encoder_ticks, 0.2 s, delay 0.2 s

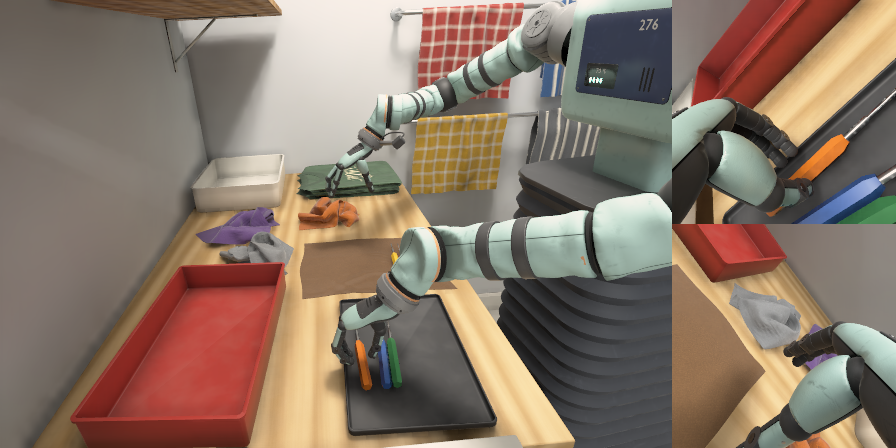R joints 30 57 -37 110 56 -79 72, 488 -276 926, 0 0 -100, 100 0 0, 81, tips 13 -10 103, 18 89 104, 3 90 105. L joints 55 33 -73 70 44 -53 77, 572 137 811, 0 0 -100, -99 10 0, 22, tips 13 -22 104, 18 -57 105, 3 -57 105. Torso joints 328. Base. Camera 678 592 1258, -15 -89 -43, -98 19 -5
2384,2698,1630,3294,2690,1151,2868,81,13,-10,103,18,89,104,3,90,105,2673,2427,1215,2846,2553,1442,2926,22,13,-22,104,18,-57,105,3,-57,105,328,0,0,2048

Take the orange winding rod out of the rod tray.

2384,2698,1629,3294,2690,1151,2867,81,13,-10,103,18,89,104,3,90,105,2669,2418,1214,2831,2545,1451,2923,19,13,-23,104,18,-56,105,3,-56,105,328,0,0,2048
